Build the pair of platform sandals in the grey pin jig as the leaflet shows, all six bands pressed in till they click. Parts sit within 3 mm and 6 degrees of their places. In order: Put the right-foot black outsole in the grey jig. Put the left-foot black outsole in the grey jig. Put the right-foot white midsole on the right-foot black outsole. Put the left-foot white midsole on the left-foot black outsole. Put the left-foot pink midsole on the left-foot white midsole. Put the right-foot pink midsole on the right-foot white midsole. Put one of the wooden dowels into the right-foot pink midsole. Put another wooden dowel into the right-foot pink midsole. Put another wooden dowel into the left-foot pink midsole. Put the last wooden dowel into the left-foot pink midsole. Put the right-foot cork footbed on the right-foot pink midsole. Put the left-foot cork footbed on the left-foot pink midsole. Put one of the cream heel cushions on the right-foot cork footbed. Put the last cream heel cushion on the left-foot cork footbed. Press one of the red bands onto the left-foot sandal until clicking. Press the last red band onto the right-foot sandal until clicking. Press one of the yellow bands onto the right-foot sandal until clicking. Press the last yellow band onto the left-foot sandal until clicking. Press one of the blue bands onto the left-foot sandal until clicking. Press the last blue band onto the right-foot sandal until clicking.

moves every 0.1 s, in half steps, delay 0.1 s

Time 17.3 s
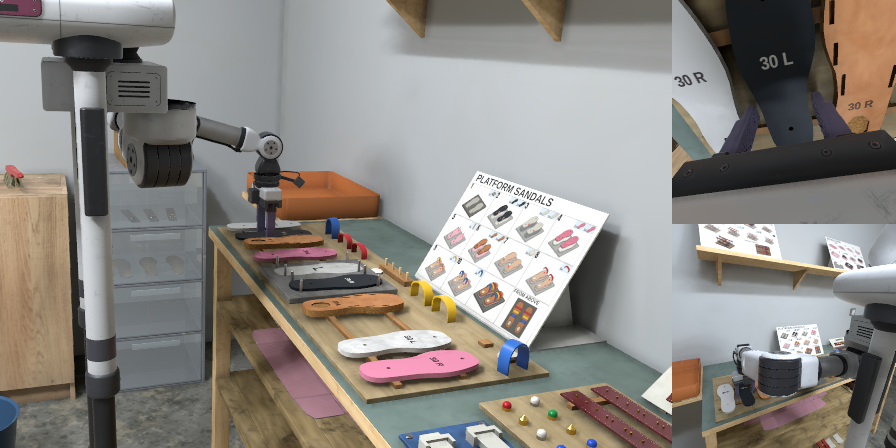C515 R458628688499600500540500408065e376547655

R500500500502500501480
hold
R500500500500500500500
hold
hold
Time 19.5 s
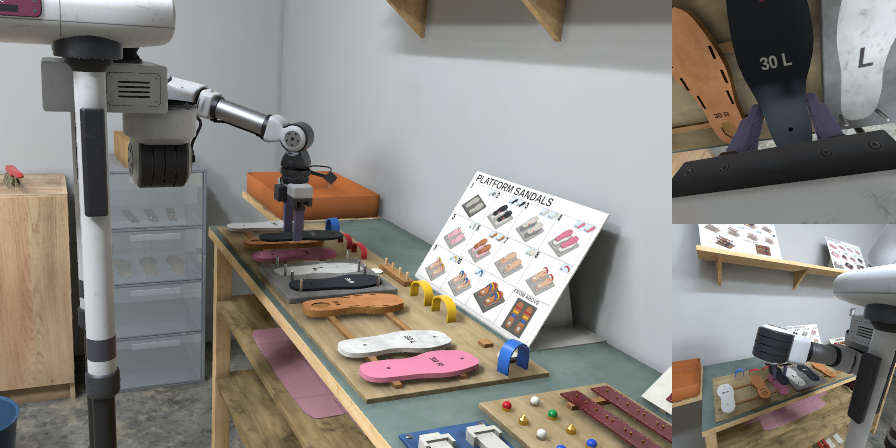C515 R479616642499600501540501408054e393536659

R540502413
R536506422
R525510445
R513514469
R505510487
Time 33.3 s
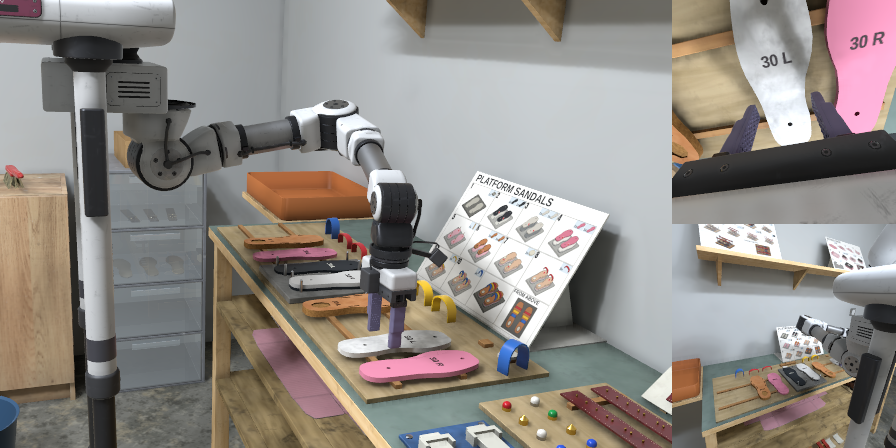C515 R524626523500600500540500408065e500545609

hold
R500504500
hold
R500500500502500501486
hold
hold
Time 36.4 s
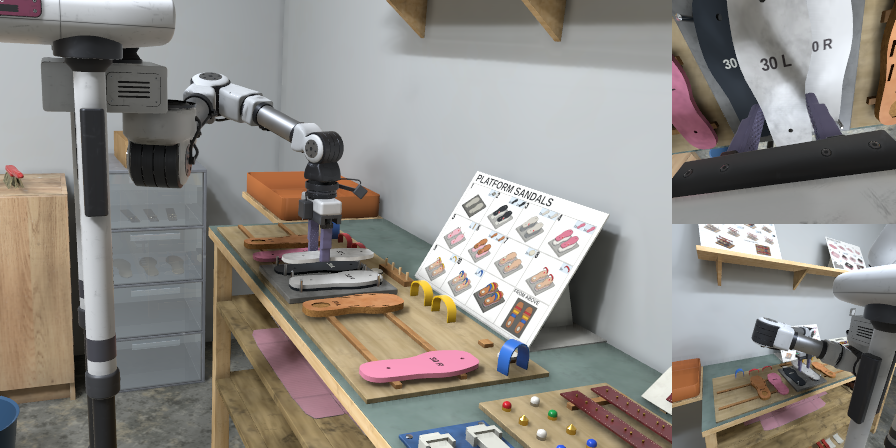C515 R493616608500600500541500409053e425537662

R478512558
R489516532
R497510514
hold
R500500500
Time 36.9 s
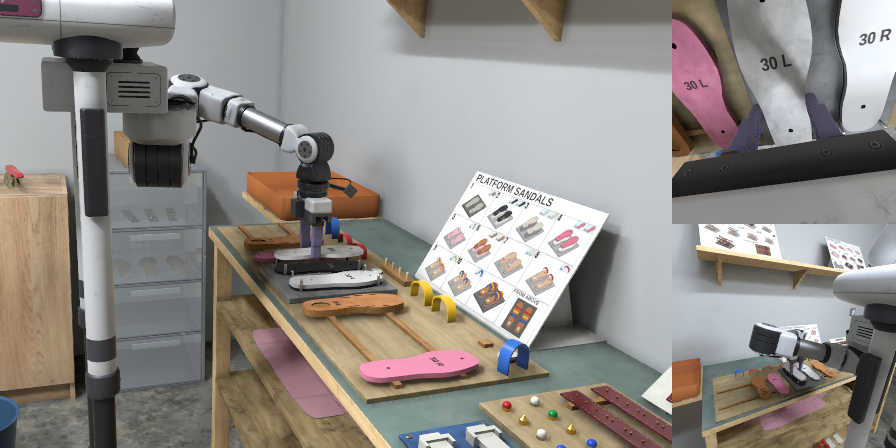C515 R489618619500600500541500409053e412539663

hold
hold
R501506498
R501512498
R501516498
R500516500
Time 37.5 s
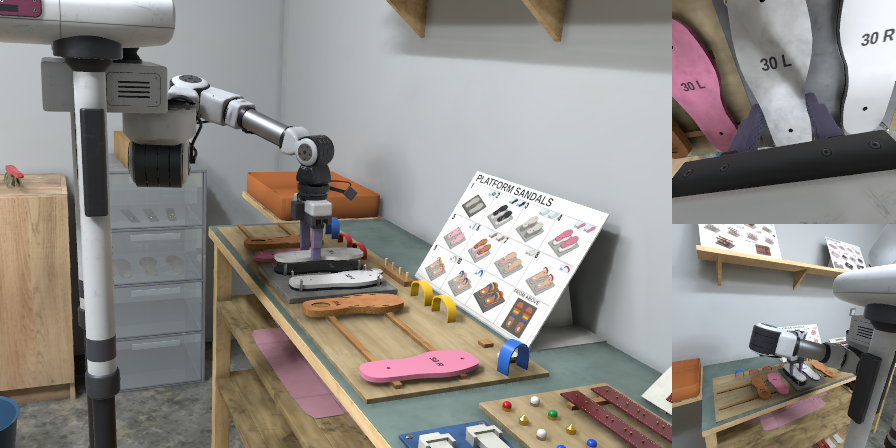C515 R489620619500600501541501409053e412540663

R500516500
R500518500
R500516500
R500514500
hold
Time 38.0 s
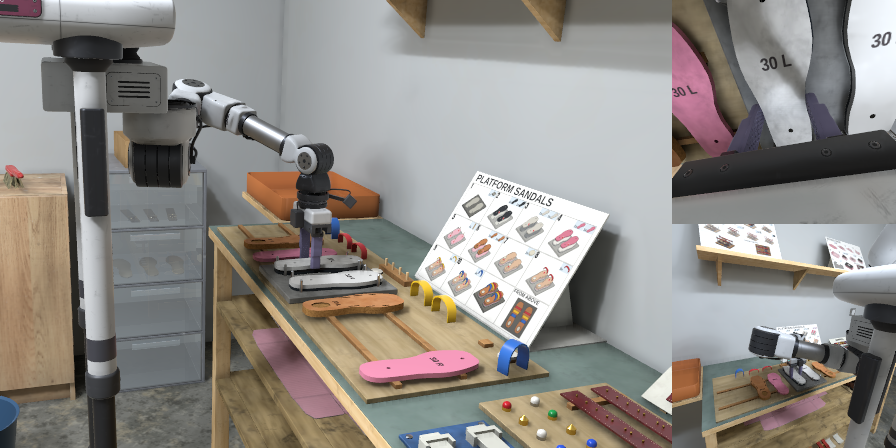C515 R489625619500600501541501409053e413542664

hold
hold
R500500500500500500512
hold
hold
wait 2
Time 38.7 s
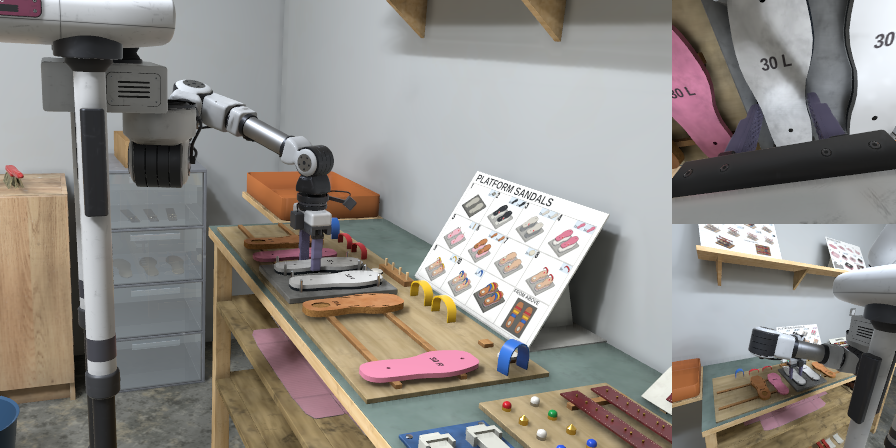C515 R489625619500600501541501409064e414542664

hold
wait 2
R499480502
R495458507
R482452529
R469460554
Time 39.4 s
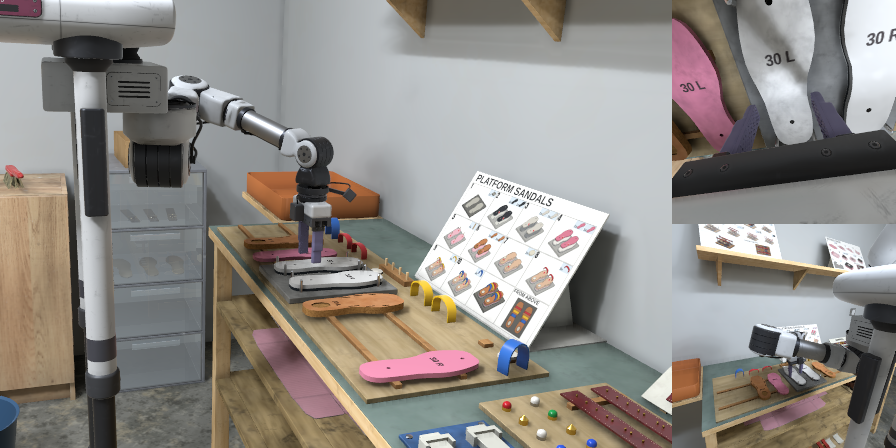C515 R488619620500600501541501409065e412540663

R460474572501502498500
R455490579
R456500577
R461506568
R473510550
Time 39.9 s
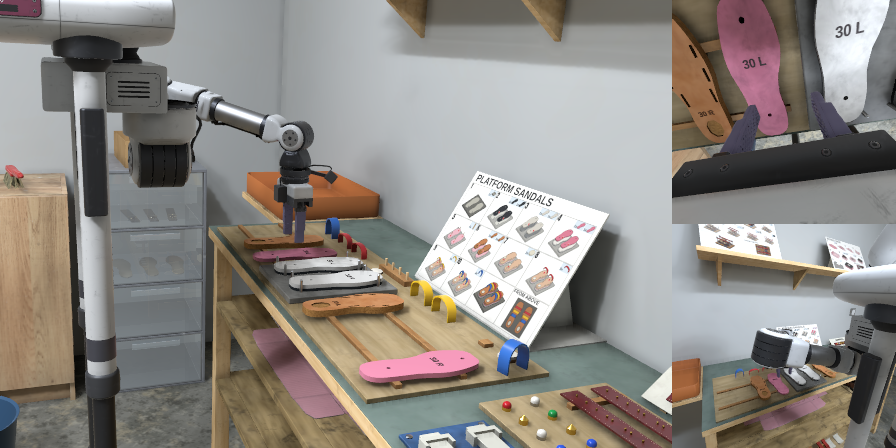C515 R478615640501600501540500408065e391538659

R484512528
R495508511
R499504502
hold
hold
R500516500
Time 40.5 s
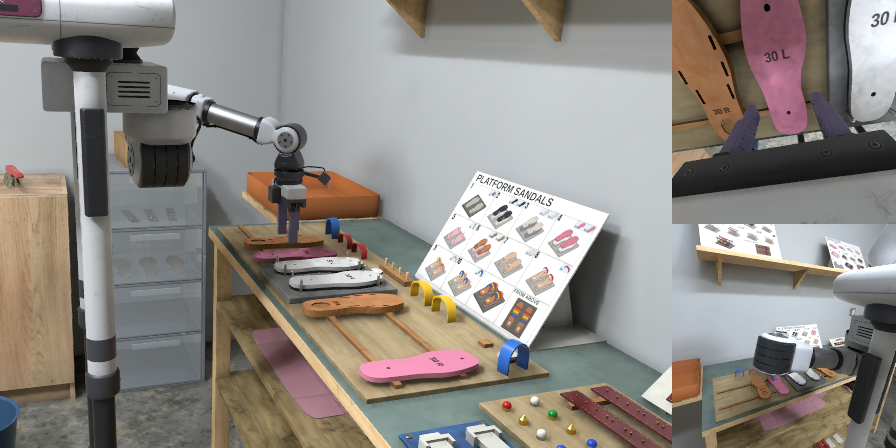C515 R475617645501600501540501408065e386540657

R499532502
R499542502499500502500
R499542502
R499534502
R500524500
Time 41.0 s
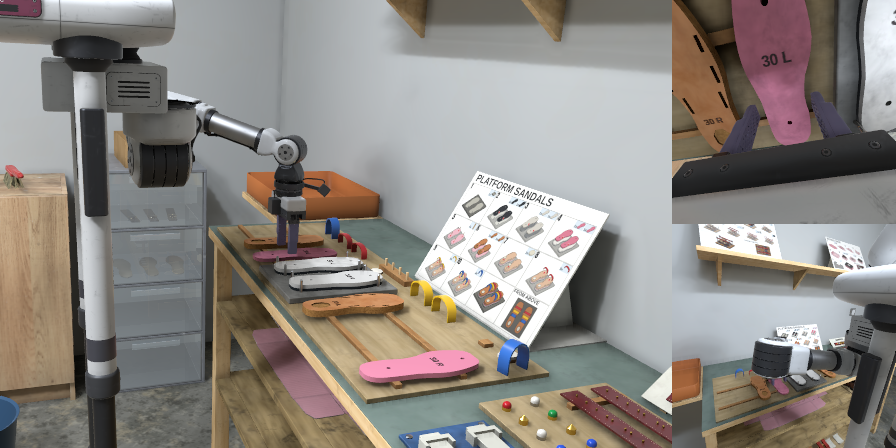C515 R474625646500600501540501408065e388543659

R500512500
hold
hold
R500500500500500500487
hold
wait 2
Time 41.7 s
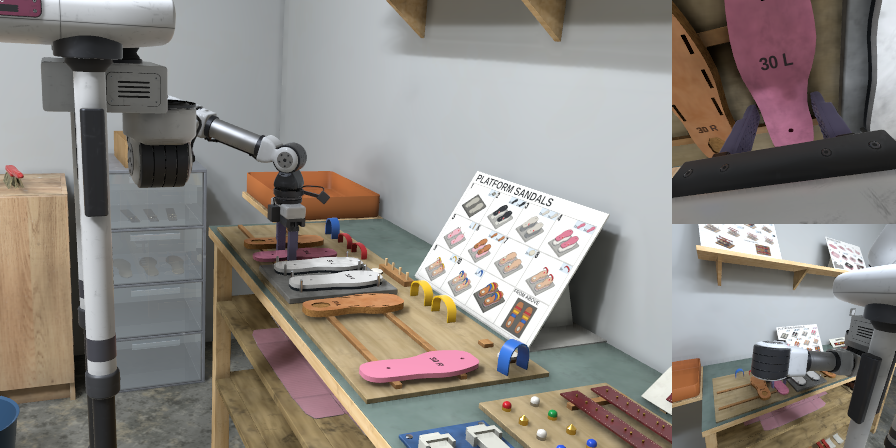C515 R474629646500600501540501408065e388545659

hold
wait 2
R500500500500500500496
hold
hold
R500476500
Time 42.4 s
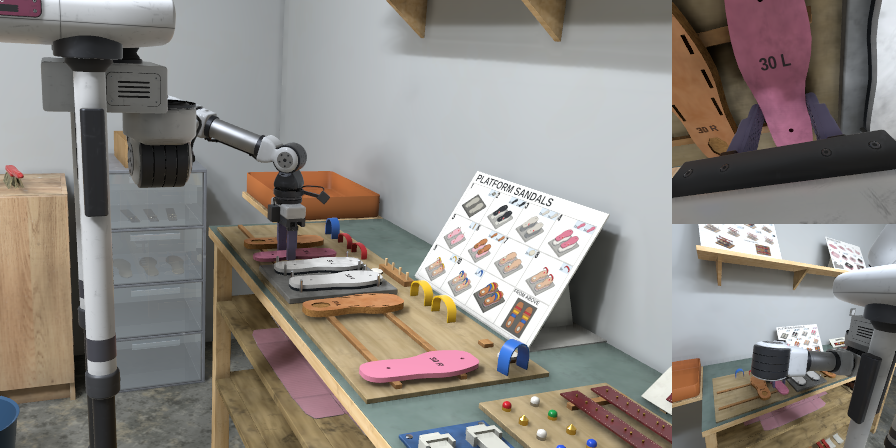C515 R474629646500600501540501408053e388545659

R502452496
R512442475
R527446450
R540464430e553484513
R547484418
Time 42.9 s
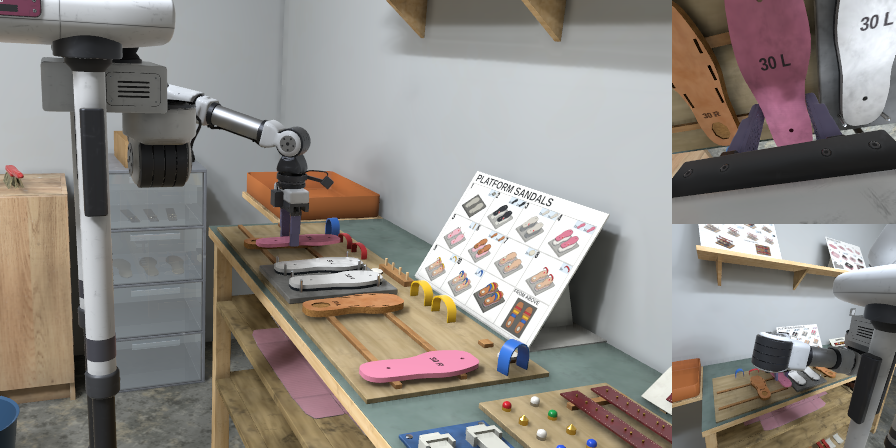C515 R477617640500600501540501408053e390539659

R547500416
R544508423
R530514447
R516516472
R506512490
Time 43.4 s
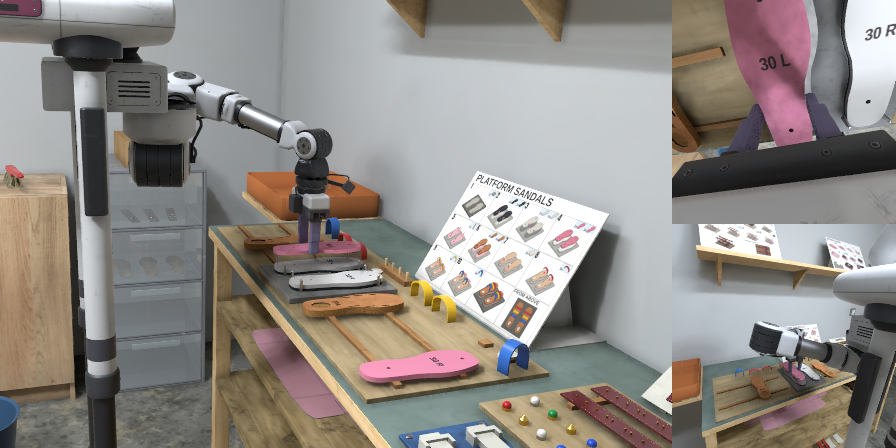C515 R488617621499600501540501408053e411538662

hold
R500500500
hold
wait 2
R500506500501502498500
R500512500
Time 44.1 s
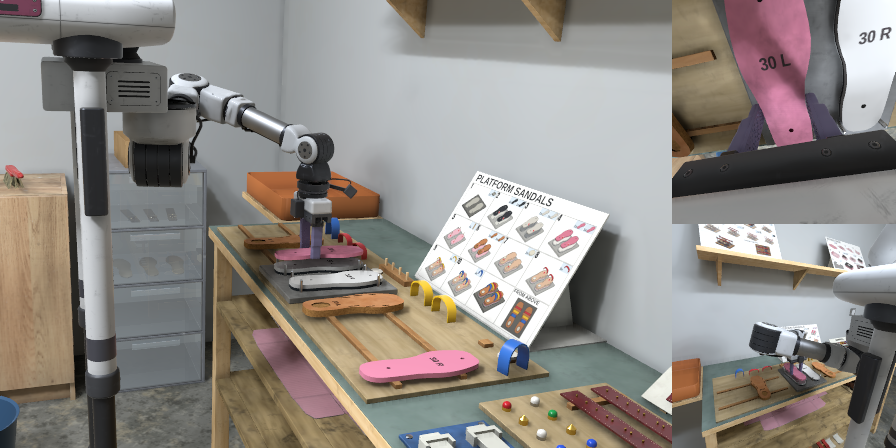C515 R489619619500600501540501408053e412539663

R500514500
R500516500
R500516500
R500514500
hold
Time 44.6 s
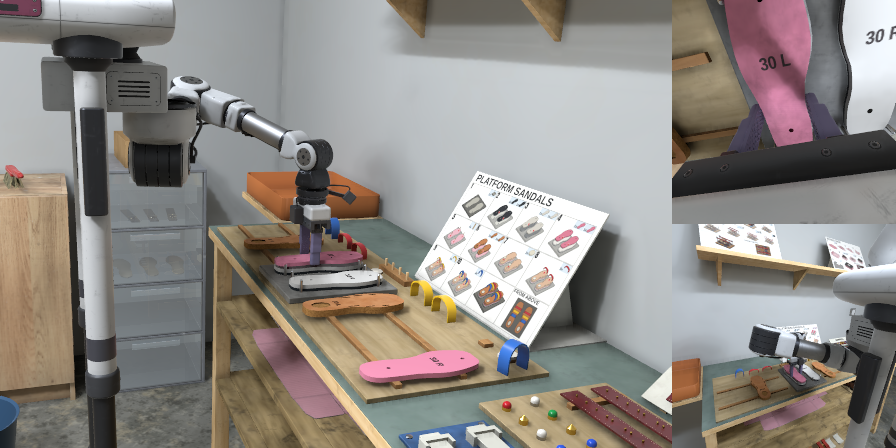C515 R489622619500600501540501408053e413540663

hold
hold
R500500500500500500512
hold
hold
hold
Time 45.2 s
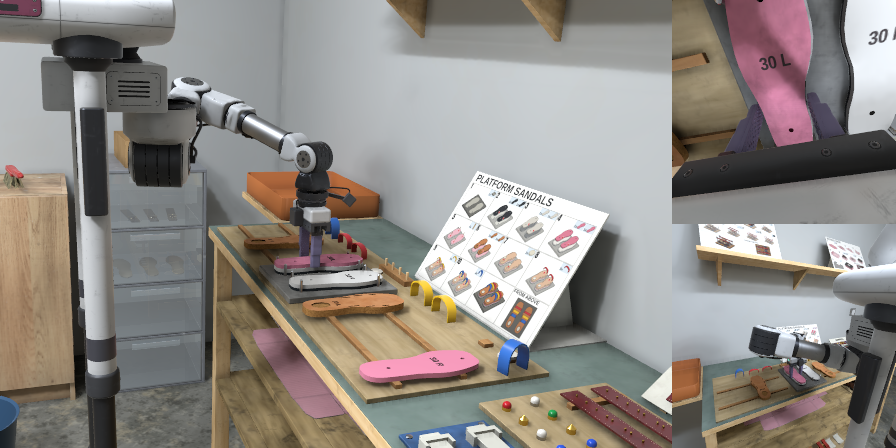C515 R489623619500600501540501408063e413541663

hold
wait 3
R502476496
R505454489
R514452460
R526464431502502501500
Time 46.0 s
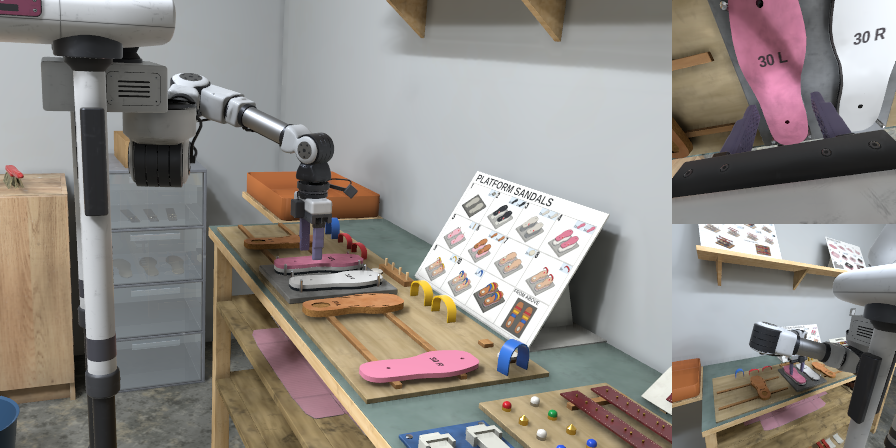C515 R490617617501600501540501408065e413538663

R534482410
R537494403500502500500
R536500400e609502482
R536500400
R538502401498502499500
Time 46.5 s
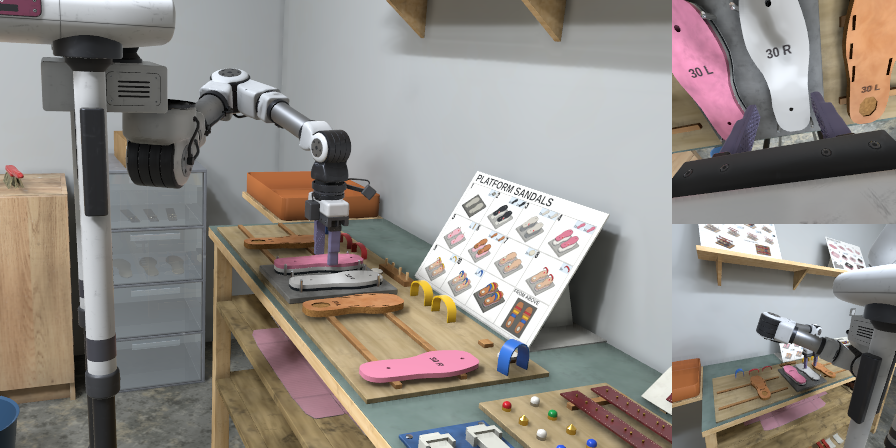C515 R499614592501600502538502408065e437534659

R538502401
R536500400
R538500401500502500500
R537500403
R536500402
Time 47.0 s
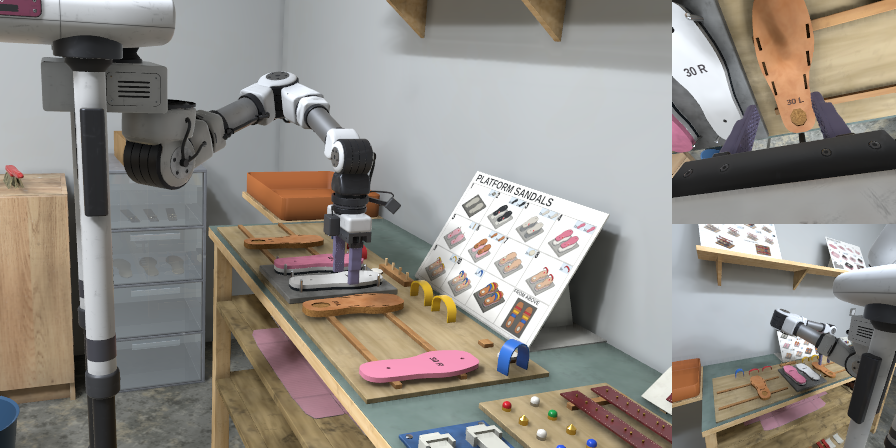C515 R509614566501600502537502407065e467534646

R536500400498502499500
R538502401e577516423
R538502401
R536502402500502500500
R536500402
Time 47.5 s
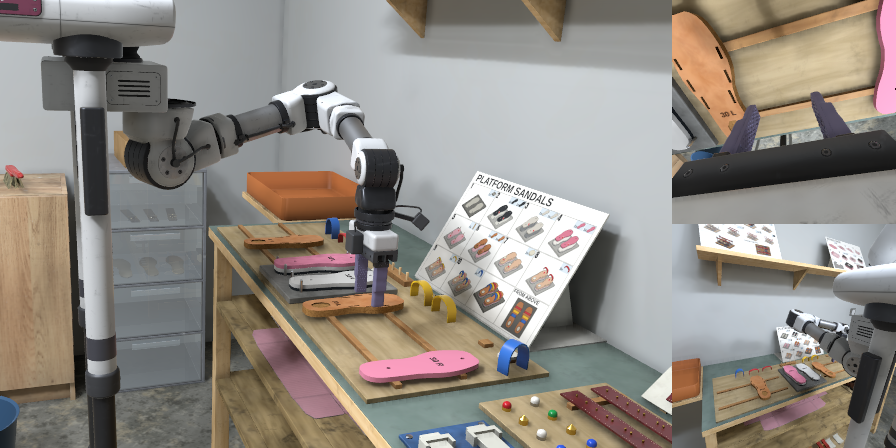C515 R519614539501600502536501407065e489536625

R538500401498502499500
R538500401498502499500
R537502403
R535504409
R531508418498502499500
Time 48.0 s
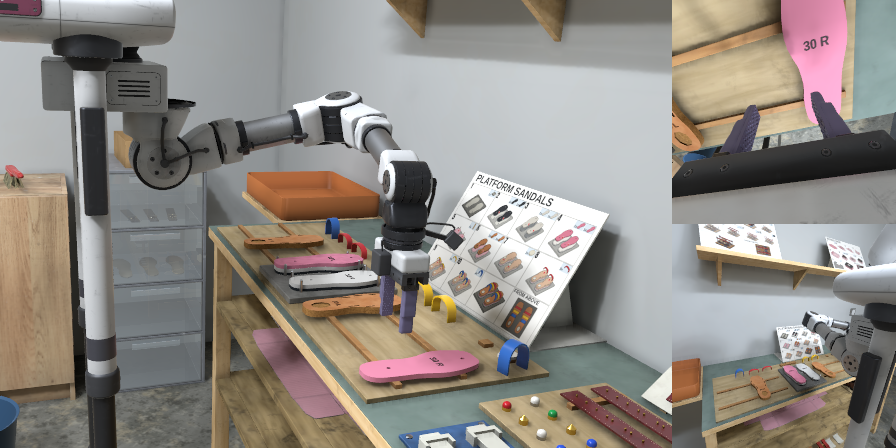C515 R529615512500600502534501406065e502540600

R522512442
R513516469
R507512488
hold
hold
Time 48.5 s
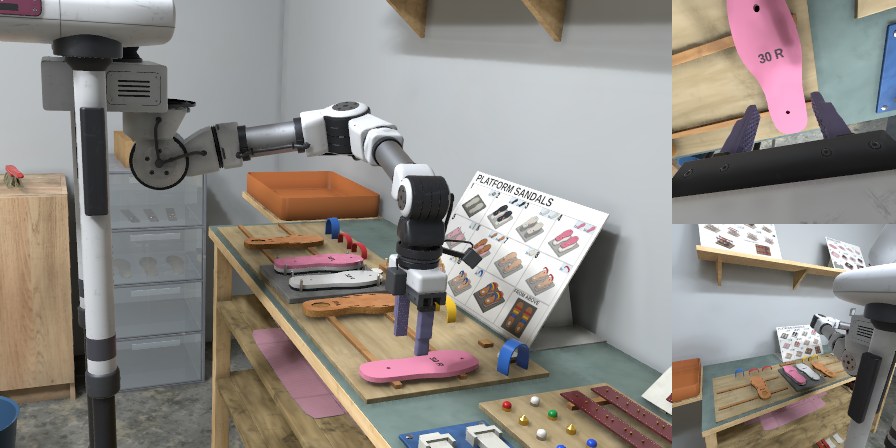C515 R533618501500600501533501406065e505544586

hold
hold
R500514500
R500530500
R499542502
R501544503
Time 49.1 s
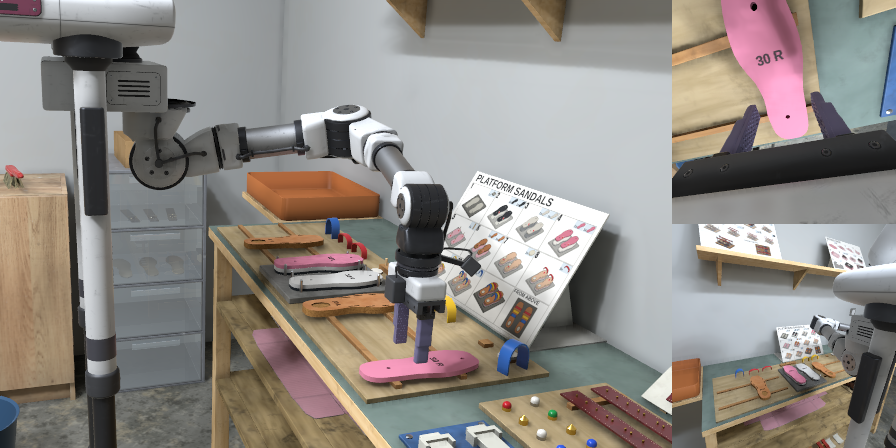C515 R533622501501600501533500406065e505545586

R502534501
R500522500
R500510500
R500504500
hold
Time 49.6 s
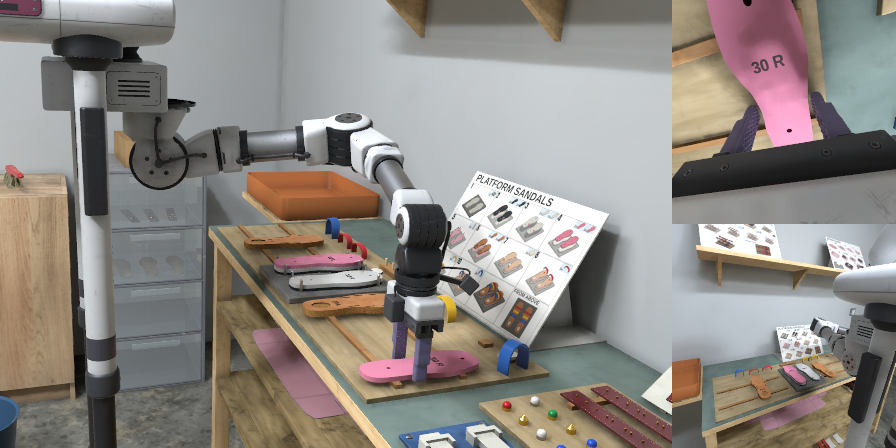C515 R533628501501600501533501406065e506549586

R500500500500500500487
hold
hold
hold
hold
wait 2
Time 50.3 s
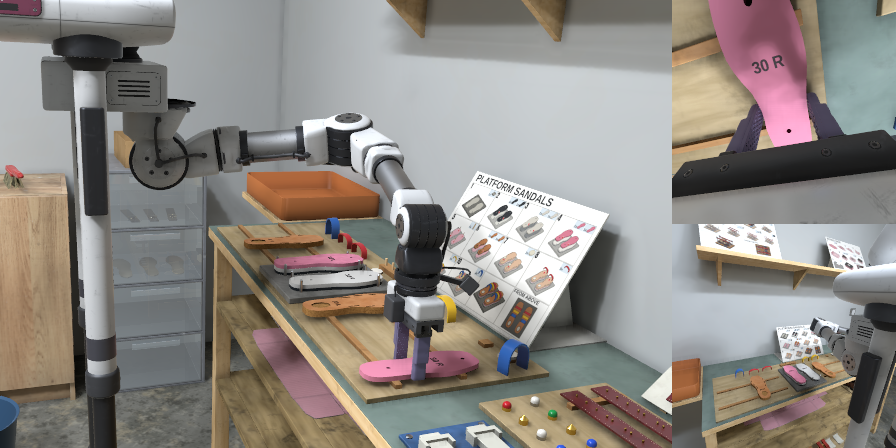C515 R533628501501600501533501406055e506549586

hold
R497476507500500500497
R492454519
R481452551
R469466580
R464482598
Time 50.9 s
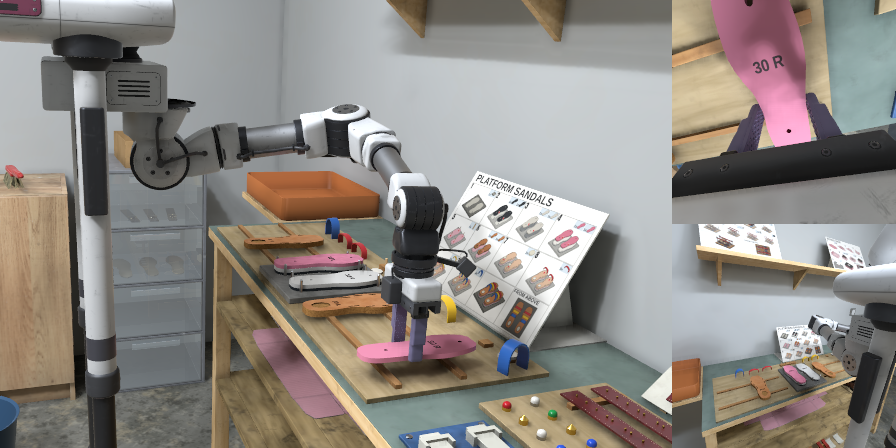C515 R531621506501600501533500406053e504544592

R462492603e463486601
R461494605
R461496605
R461496605
R461496605
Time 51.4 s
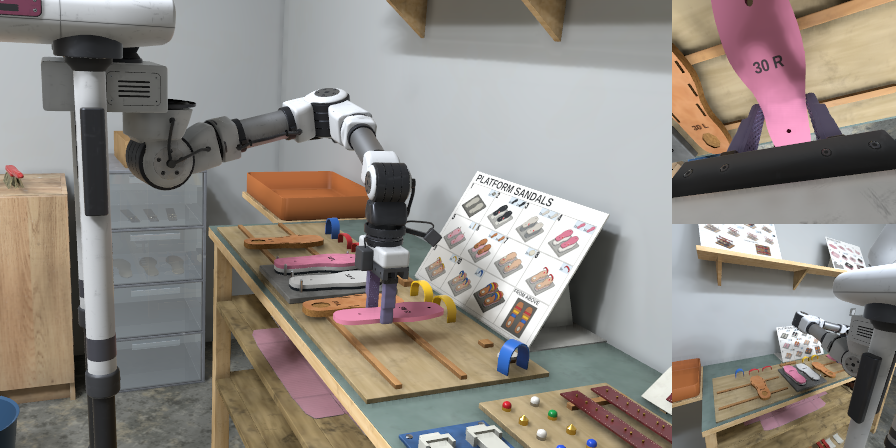C515 R521618534501600500534500406053e494539618

R461496605
R461496605
R461496605502500501500
R461496605
R462496603
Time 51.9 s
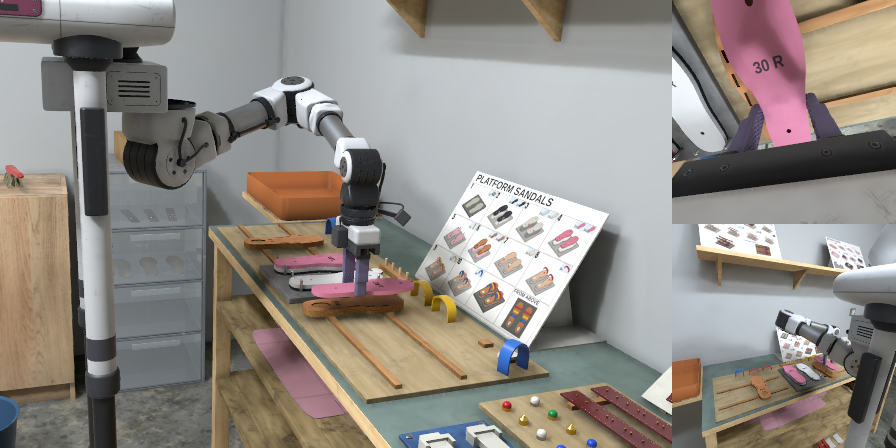C515 R511617562501600501534500406053e473535642

R463496602
R463498597
R466504590
R476510564e432510528
R487516538
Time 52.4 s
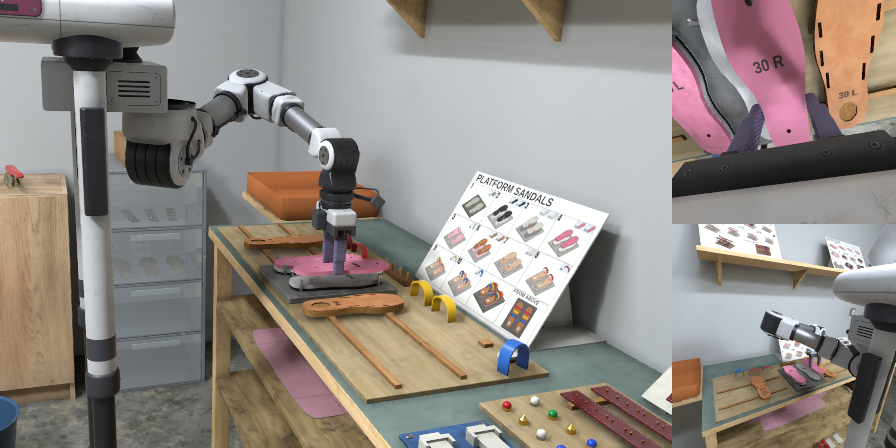C515 R501616589500600501533501406053e445534657

R496512516
hold
hold
R500506500
R500512500503500499500
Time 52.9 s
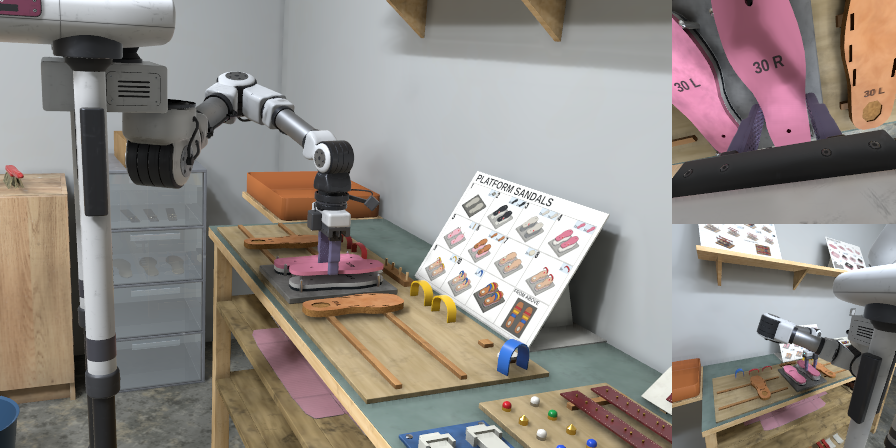C515 R499619594500600501533501406053e441536659

R501514498
R502514501
R502514501
R500514500
hold
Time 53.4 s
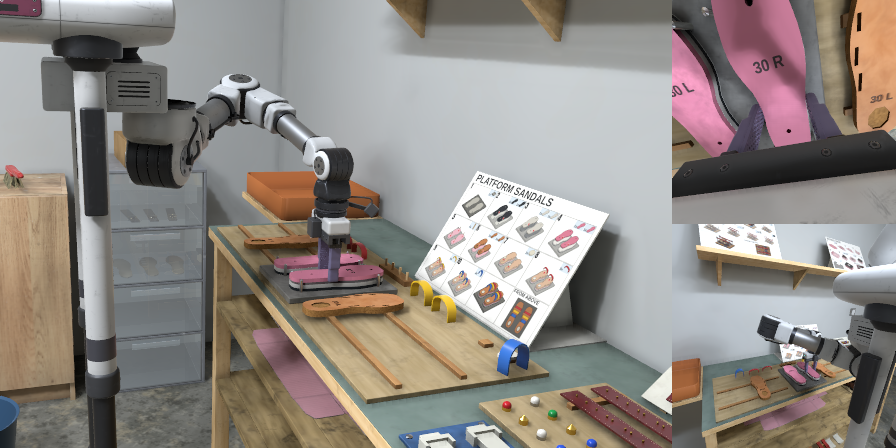C515 R500623594500600502533502406053e442537659

hold
hold
R500500500500500500512
hold
hold
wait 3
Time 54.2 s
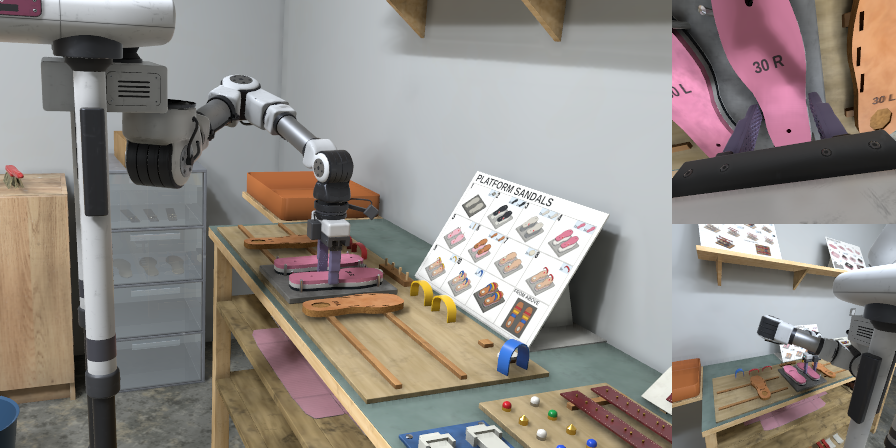C515 R499623594500600502533502406065e443538659

hold
hold
R504476502
R511454505
R538452518500498500500
R569464528497498501460
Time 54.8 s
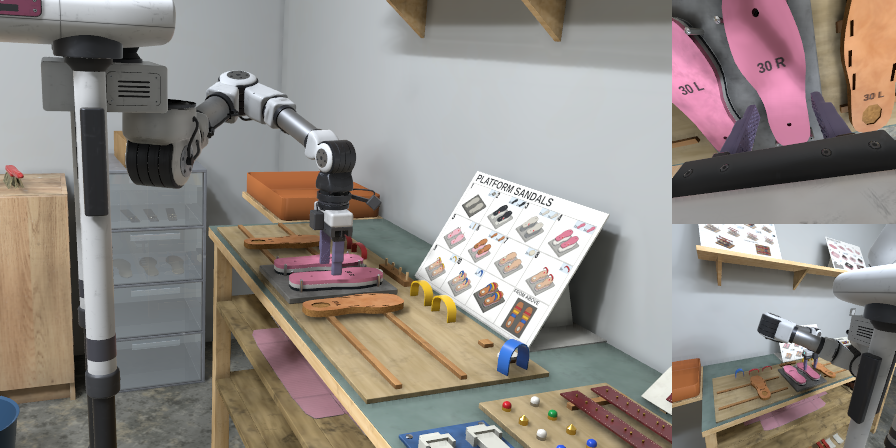C515 R501617595500600502534502406065e442535658

R589482536497498501460
R596498539498498499460
R597502542
R597502542500498500500
R594506539500496500461
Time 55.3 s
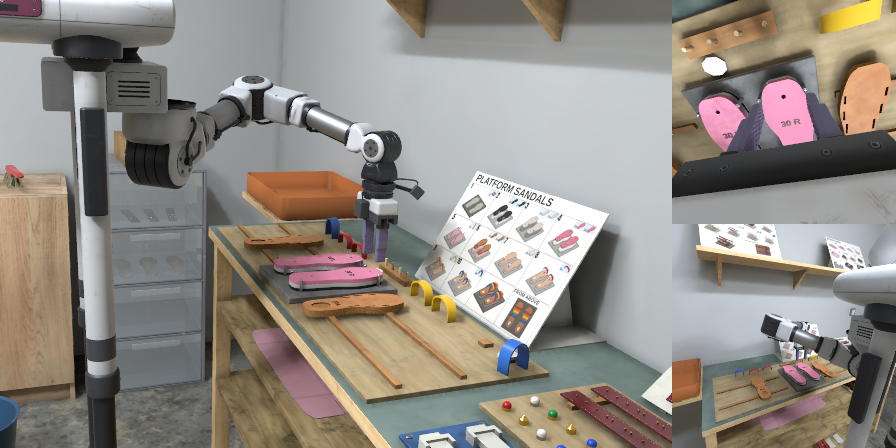C515 R526614605500600500535500406047e451537656

R585512535
R559516524
R533518514
R513512505
R503504503
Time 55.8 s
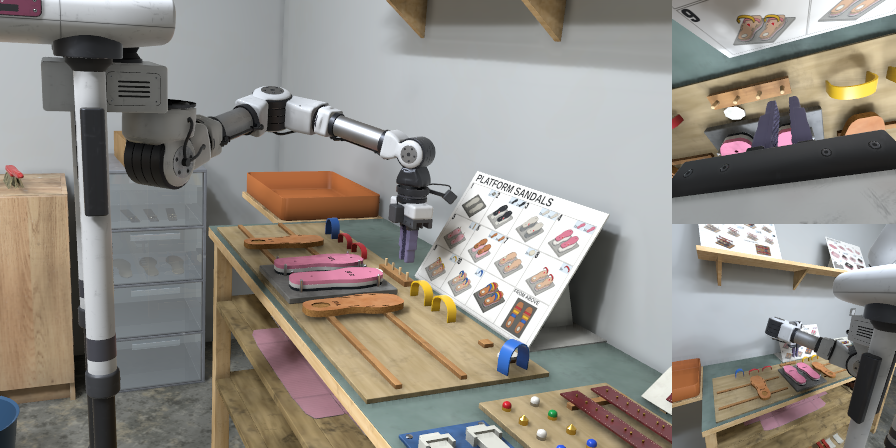C515 R542617611499600500537500407015e462542652

hold
hold
R500520500498498499500
R498536499
R498538499
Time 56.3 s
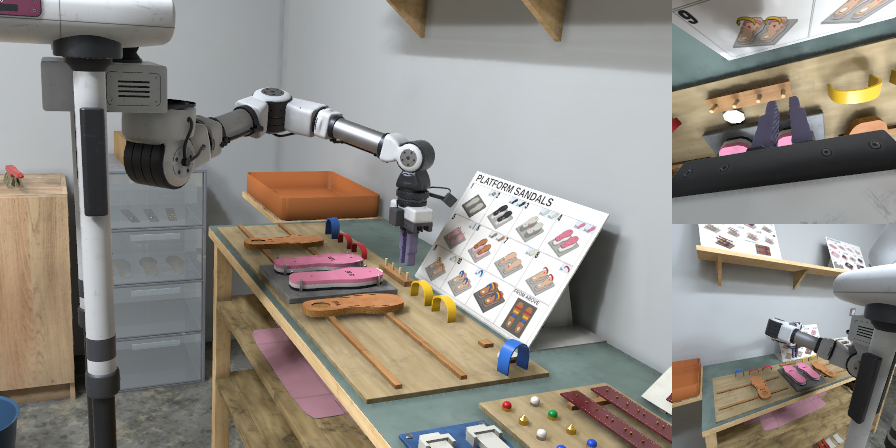C515 R542620611500600500538500407015e462544652

R500528500
R500516500
hold
hold
R500500500500500500485
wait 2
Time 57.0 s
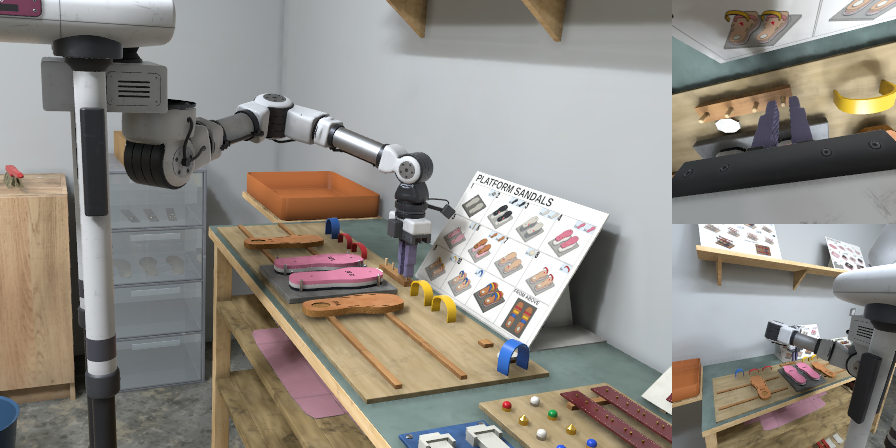C515 R542625611500600500538500407015e463547652

hold
hold
hold
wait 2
R500476500
R494450498
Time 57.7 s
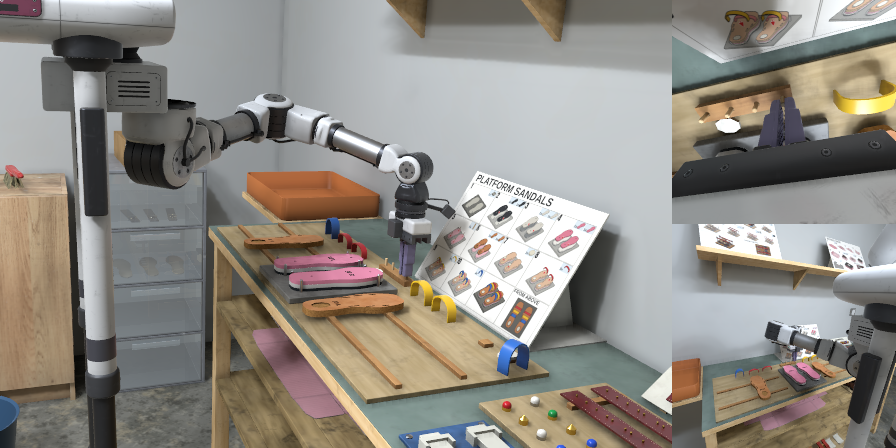C515 R542625611500600500538500407005e463547652

R472440489
R448444479502502501500
R426464470e455474516
R419488467
R431506472
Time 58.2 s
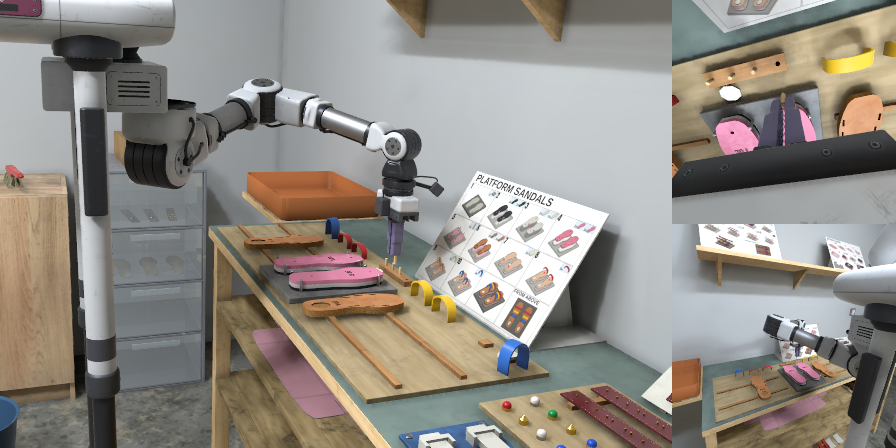C515 R532612607500600501537500407005e455538654

R454516481
R476516490
R493512495
R500506500
hold
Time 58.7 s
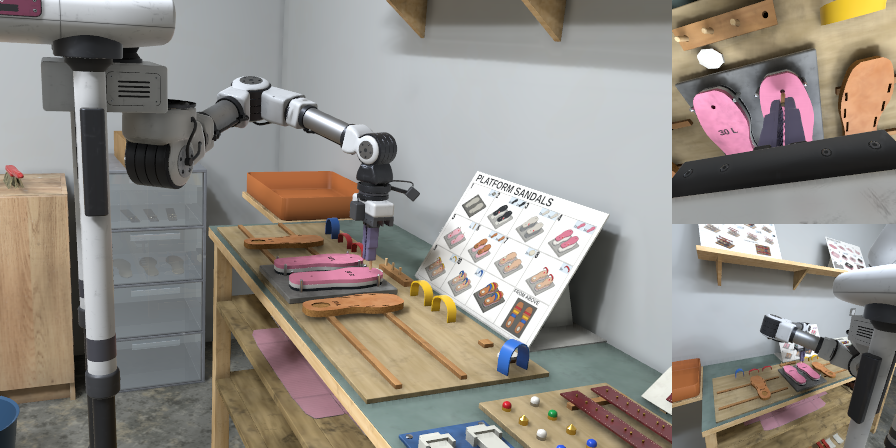C515 R521615603500600500537500407005e450538656

hold
hold
R500502500
R502506501
R501508503
R501510503
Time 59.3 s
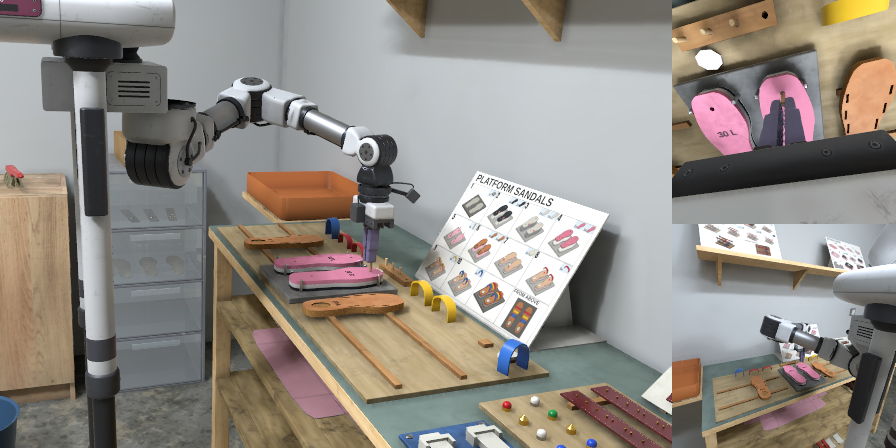C515 R521616603500600500537500407005e450538657

R499510502
R500510500
R500510500
R501512498
R501512498
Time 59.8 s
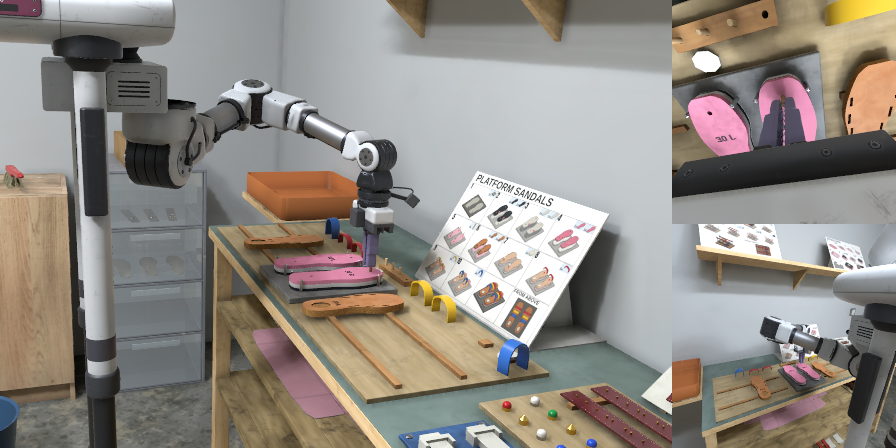C515 R521619603500600500537500407005e450540657

R501512498
R500510500
R500510500
R500508500
hold
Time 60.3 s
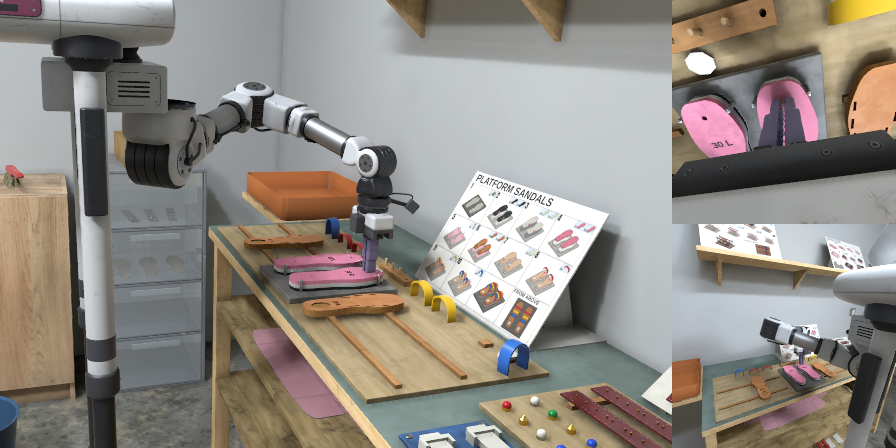C515 R521622603500600500537500407005e451541657

hold
hold
R500500500500500500510
hold
hold
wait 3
